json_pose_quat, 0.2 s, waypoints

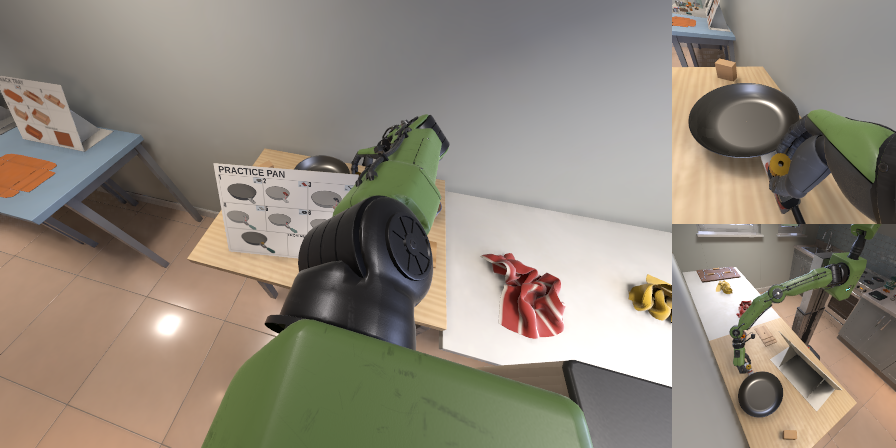R 159 -735 76, 18 31 -94, 73 -68 -8, 33, tips 15 22 125, 24 70 126, 6 70 126, -11 43 56. Base. Head -74 56. Camera 69 -69 700, 15 -54 -83, -96 -27 0
{"arm": {"position": [0.159, -0.735, 0.076], "rotation": [0.107, -0.905, -0.386, -0.144], "gripper": 0.033, "thumb": [0.015, 0.022, 0.125], "index": [0.024, 0.070, 0.126], "middle": [0.006, 0.070, 0.126], "ring": [-0.011, 0.043, 0.056]}, "base": [0.000, 0.000, 0.000], "head": [-1.300, 0.970]}

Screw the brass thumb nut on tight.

{"arm": {"gripper": 0.043, "thumb": [0.015, 0.017, 0.125], "index": [0.024, 0.076, 0.126], "middle": [0.006, 0.076, 0.125], "ring": [-0.010, 0.041, 0.063]}}
